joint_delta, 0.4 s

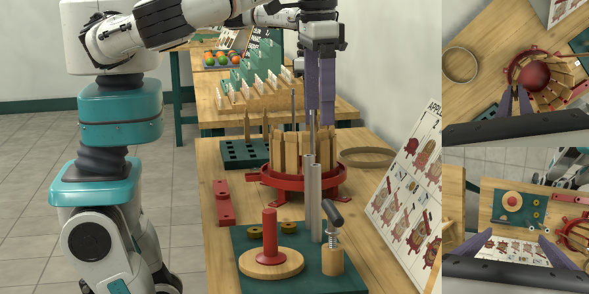R joints 113 66 -98 93 100 -103 27, 450 -400 303, 0 0 -100, -1 100 0, 128. L joints 92 19 -93 78 -87 88 30, 521 73 178, 0 0 -100, -48 -87 0, 15. Torso joints 373. Base. Camera 229 -1552 554, 3 97 -26, 100 -4 -5

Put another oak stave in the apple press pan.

L489501495501492489500485 B500500500
